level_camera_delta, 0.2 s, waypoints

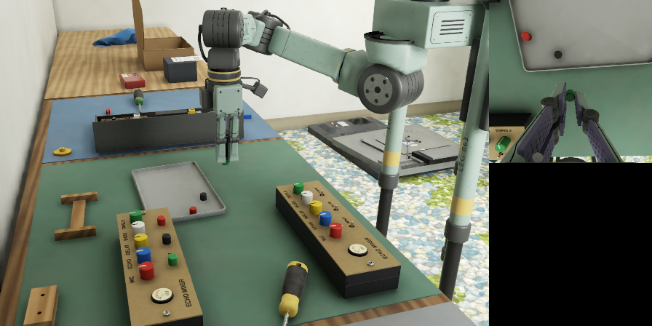R -41 394 959, -1 100 0, -26 0 96, 11. Base. Camera 487, 0 40 92, 100 1 0

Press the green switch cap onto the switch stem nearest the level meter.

R539491462500499499489 B500500500
